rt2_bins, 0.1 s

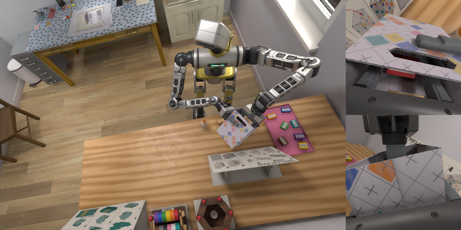R 461 124 157, 75 66 6, 46 -58 67, 80. L 472 139 153, 30 -40 -87, -79 -61 0, 62. Base. Camera 894 -71 1178, -42 -17 -89, -7 98 -16

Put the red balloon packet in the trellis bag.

0 128 128 128 128 128 128 74 128 128 128 128 128 128 111 128 128 128
